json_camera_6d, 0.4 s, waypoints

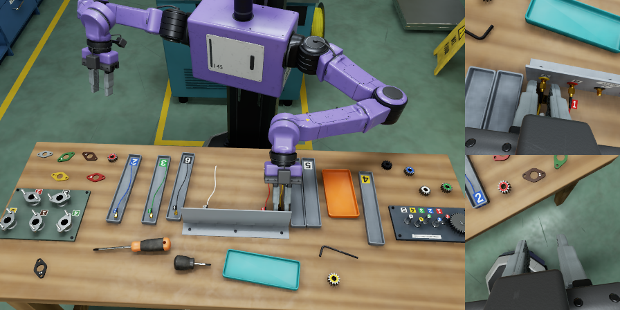R -402 -201 1186, -13 85 50, -94 -27 22, 38. L 130 142 1038, -2 98 20, -100 -3 3, 17. Base. Camera 950, 0 -63 -78
{"right": {"position": [-0.402, -0.201, 1.186], "rotation": [-0.319, 0.447, -0.836, -0.939, -0.267, 0.216], "gripper": 0.038}, "left": {"position": [0.130, 0.142, 1.038], "rotation": [-0.030, 0.202, -0.979, -0.999, -0.026, 0.025], "gripper": 0.017}, "base": [0.000, 0.000, 0.000]}

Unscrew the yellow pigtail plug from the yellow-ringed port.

{"right": {"position": [-0.402, -0.201, 1.186], "rotation": [-0.320, 0.446, -0.836, -0.939, -0.268, 0.216], "gripper": 0.038}, "left": {"position": [0.130, 0.151, 1.046], "rotation": [-0.030, 0.193, -0.981, -0.999, -0.026, 0.025], "gripper": 0.017}, "base": [0.000, 0.000, 0.000]}
